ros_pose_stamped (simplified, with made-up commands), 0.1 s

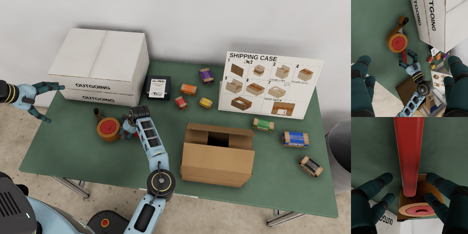R 542 102 48, -5 44 -90, -99 -11 0, 49, tips 19 -33 131, 19 33 131, -19 33 131, -19 -33 131. L 402 274 340, 50 -20 -85, 86 0 51, 112, tips 19 66 131, 19 -66 131, -19 -66 131, -19 66 131. Base. Camera 198 -376 1062, 43 26 -86, 48 -88 -2
right_pose: {position: {x: 0.5415, y: 0.1017, z: 0.0482}, orientation: {x: -0.726, y: 0.650, z: 0.168, w: 0.150}}
right_gripper: {position: 0.0491}
right_thumb: {thumb_x: 0.0188, thumb_y: -0.0328, thumb_z: 0.1315}
right_index: {index_x: 0.0186, index_y: 0.0326, index_z: 0.1307}
right_middle: {middle_x: -0.0186, middle_y: 0.0328, middle_z: 0.1311}
right_ring: {ring_x: -0.0186, ring_y: -0.0327, ring_z: 0.1309}
left_pose: {position: {x: 0.4019, y: 0.2736, z: 0.3402}, orientation: {x: 0.697, y: 0.660, z: 0.117, w: 0.252}}
left_gripper: {position: 0.1117}
left_thumb: {thumb_x: 0.0189, thumb_y: 0.0657, thumb_z: 0.1314}
left_index: {index_x: 0.0186, index_y: -0.0661, index_z: 0.1310}
left_middle: {middle_x: -0.0186, middle_y: -0.0657, middle_z: 0.1314}
left_ring: {ring_x: -0.0186, ring_y: 0.0664, ring_z: 0.1312}
base: {forward: 0.0000, left: 0.0000, turn_left: 0.000}

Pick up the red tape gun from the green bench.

right_pose: {position: {x: 0.5413, y: 0.1023, z: 0.0314}, orientation: {x: -0.725, y: 0.650, z: 0.167, w: 0.152}}
right_gripper: {position: 0.0489}
right_thumb: {thumb_x: 0.0188, thumb_y: -0.0326, thumb_z: 0.1314}
right_index: {index_x: 0.0186, index_y: 0.0325, index_z: 0.1308}
right_middle: {middle_x: -0.0186, middle_y: 0.0326, middle_z: 0.1311}
right_ring: {ring_x: -0.0186, ring_y: -0.0326, ring_z: 0.1310}
left_pose: {position: {x: 0.4016, y: 0.2733, z: 0.3403}, orientation: {x: 0.697, y: 0.660, z: 0.116, w: 0.253}}
left_thumb: {thumb_x: 0.0190, thumb_y: 0.0657, thumb_z: 0.1312}
left_index: {index_x: 0.0186, index_y: -0.0659, index_z: 0.1311}
